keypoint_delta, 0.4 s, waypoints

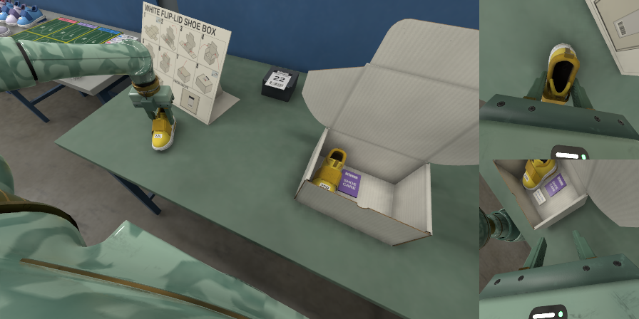R 470 277 136, -33 93 18, 72 13 68, 52. L -260 452 478, 0 100 0, 100 0 -1, 45. Base. Head 25 55. Camera 503, 0 82 57, 100 0 0

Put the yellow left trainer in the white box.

R500500500 L499436499496499503508499502 B500500500 E499500
